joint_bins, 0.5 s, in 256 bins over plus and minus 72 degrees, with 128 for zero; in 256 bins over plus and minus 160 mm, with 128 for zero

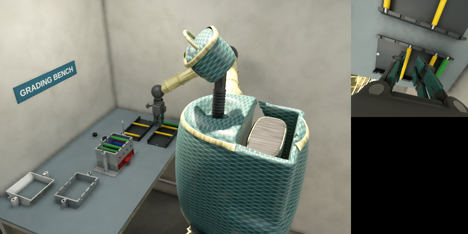R joints 141 69 13 107 99 59 21, 613 -565 96, 0 1 -100, 5 -100 -1, 27. Torso joints 700. Base. Camera -201 869 1084, 38 -78 -50, -90 -43 -1

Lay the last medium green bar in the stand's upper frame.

137 140 120 118 125 133 112 61 128 128 128 128
